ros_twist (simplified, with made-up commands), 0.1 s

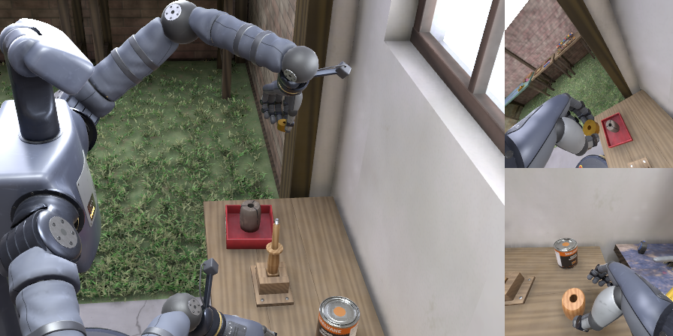R 444 -207 112, 22 48 -85, 91 -42 0, 73, tips 15 2 125, 21 91 125, 4 91 125, -12 92 122, -28 93 108. L 559 162 407, -1 0 -100, 8 -100 0, 24, tips 15 -27 124, 21 -65 125, 5 -67 125, -12 -61 122, -28 -62 110. Base. Camera 294 -1014 1117, 13 81 -57, 99 -13 4

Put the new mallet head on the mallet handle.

right_twist: {linear: {x: 0.014, y: 0.026, z: -0.073}, angular: {x: 0.00, y: 0.00, z: 0.00}}
right_gripper: {position: 0.077}
right_thumb: {thumb_x: -0.001, thumb_y: -0.033, thumb_z: 0.000}
right_index: {index_x: 0.000, index_y: 0.028, index_z: 0.000}
right_middle: {middle_x: 0.000, middle_y: 0.044, middle_z: 0.001}
right_ring: {ring_x: 0.000, ring_y: 0.028, ring_z: 0.000}
right_little: {little_x: -0.001, little_y: 0.019, little_z: -0.012}
left_twist: {linear: {x: 0.000, y: 0.000, z: 0.000}, angular: {x: 0.00, y: 0.00, z: 0.00}}
left_gripper: {position: 0.009}
left_thumb: {thumb_x: 0.000, thumb_y: 0.000, thumb_z: 0.000}
left_index: {index_x: 0.000, index_y: 0.000, index_z: 0.000}
left_middle: {middle_x: 0.000, middle_y: 0.000, middle_z: 0.000}
left_ring: {ring_x: 0.000, ring_y: 0.000, ring_z: 0.000}
left_little: {little_x: 0.000, little_y: 0.000, little_z: 0.000}
cmd_vel: {linear: {x: 0.000, y: 0.000}, angular: {z: 0.00}}
